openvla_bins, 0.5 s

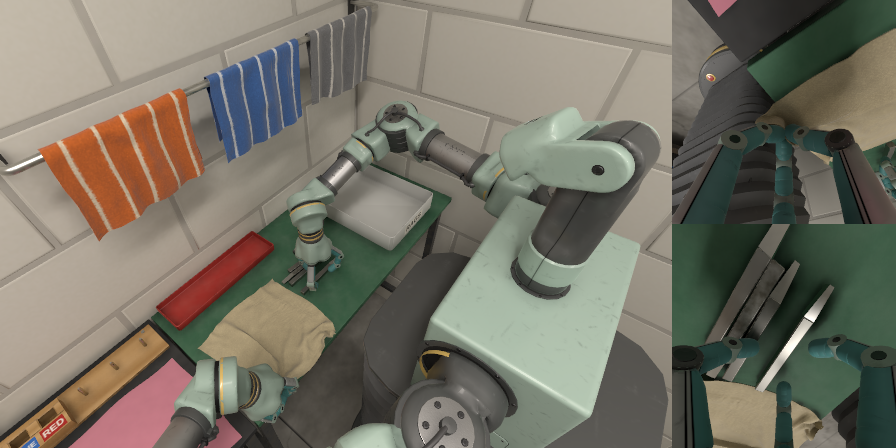R -48 135 964, 7 72 69, 78 39 -49, 57, tips 0 -37 138, 32 18 138, -32 18 138. L -109 352 745, 30 45 84, -76 -42 49, 0, tips 0 9 144, 5 -3 142, -5 -3 141. Base. Camera 1625, -3 -70 -72

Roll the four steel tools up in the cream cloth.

134 131 126 128 128 128 103 128 128 128 128 128 128 128 128 128 128 128 128 128 128 128 48 128 128 128 128 128 128 128 128 128 128 128 128
